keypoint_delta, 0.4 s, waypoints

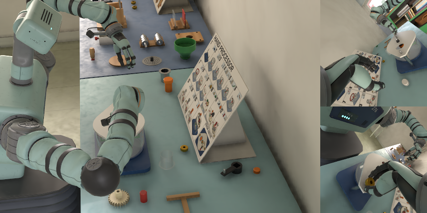R -161 936 1282, 2 100 -1, -38 2 92, 20, tips 13 20 104, 20 53 106, 5 54 105. L -155 876 1626, 16 97 -20, -59 25 76, 40, tips 13 -13 105, 20 -66 106, 5 -66 106. Base. Camera 1082, -2 55 84, 100 4 0

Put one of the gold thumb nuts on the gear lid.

R500506500499501504502501496t500499500i500500500m500500500 L500500500500500500500500500t500501500 B500500500
